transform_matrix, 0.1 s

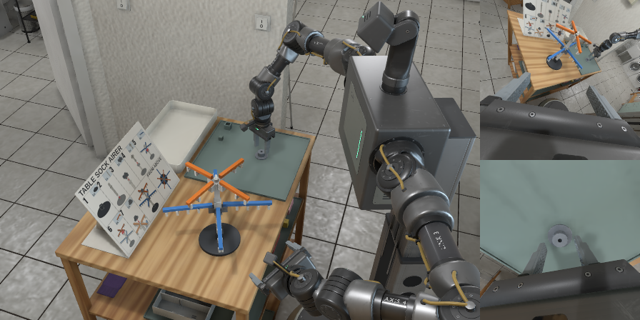R 354 -537 56, 0 0 -100, 64 -77 0, 54. L 370 323 389, 34 -79 -52, -77 -55 33, 110. Base. Camera 449 1087 1368, 0 -76 -65, -100 1 -1
right matrix: 0.771 0.636 -0.003 0.354 0.636 -0.771 0.001 -0.537 -0.002 -0.003 -1.000 0.056; gripper: 0.054
left matrix: 0.544 -0.769 0.336 0.370 -0.285 -0.546 -0.788 0.323 0.789 0.333 -0.516 0.389; gripper: 0.110
base: 0.000 0.000 0.000

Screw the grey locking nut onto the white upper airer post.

right matrix: 0.771 0.637 -0.001 0.354 0.637 -0.771 0.001 -0.537 0.000 -0.001 -1.000 0.036
base: 0.000 0.000 -0.001
